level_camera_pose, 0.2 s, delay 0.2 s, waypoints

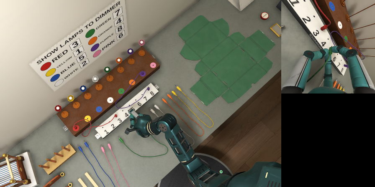R -44 1370 317, -50 65 57, 45 -37 81, 4, tips 0 -6 151, 16 9 152, -6 3 150. Base. Camera 2211, 0 96 30, 100 0 0
R489842329450565557545463581004t500500500i500500500m500500500 B500500500

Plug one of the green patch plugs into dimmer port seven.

R492834335472578556574480564018t500520487i470482479m524486481
